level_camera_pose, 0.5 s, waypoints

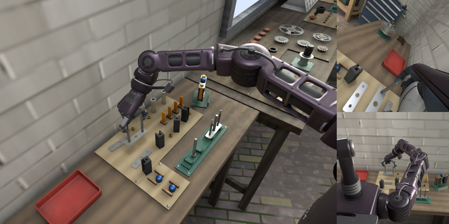R -101 539 488, 0 100 1, -67 0 -74, 41, tips 12 2 99, 13 75 98, 5 37 54, -8 34 49, -17 33 44. Base. Camera 1536, 0 70 71, 100 -1 0
R475635372500600501433500426041t500500500i500500500m500500500r500500500l500500500 B500500500

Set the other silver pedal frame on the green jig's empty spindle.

R509622367500600500436500423026t501508500i501492500m500501499r499501499l500502498
